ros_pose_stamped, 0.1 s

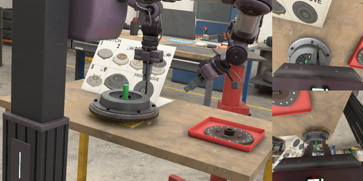R 351 -271 988, 0 70 -71, -100 0 0, 30. L 486 -12 952, 0 0 -100, 15 -99 0, 5. Base. Camera -891 -815 1296, 83 51 -24, 54 -84 9
right_pose: {position: {x: 0.3507, y: -0.2712, z: 0.9875}, orientation: {x: -0.653, y: 0.655, z: 0.268, w: 0.271}}
right_gripper: {position: 0.0296}
left_pose: {position: {x: 0.4858, y: -0.0124, z: 0.9525}, orientation: {x: -0.997, y: -0.074, z: -0.002, w: 0.000}}
left_gripper: {position: 0.0053}
base: {forward: 0.0000, left: 0.0000, turn_left: 0.000}

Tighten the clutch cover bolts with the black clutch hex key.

right_pose: {position: {x: 0.3510, y: -0.2721, z: 0.9873}, orientation: {x: -0.653, y: 0.654, z: 0.268, w: 0.271}}
left_pose: {position: {x: 0.4734, y: -0.0542, z: 0.9526}, orientation: {x: -0.993, y: -0.117, z: -0.002, w: 0.001}}
left_gripper: {position: 0.0000}
base: {forward: -0.0001, left: -0.0001, turn_left: 0.000}
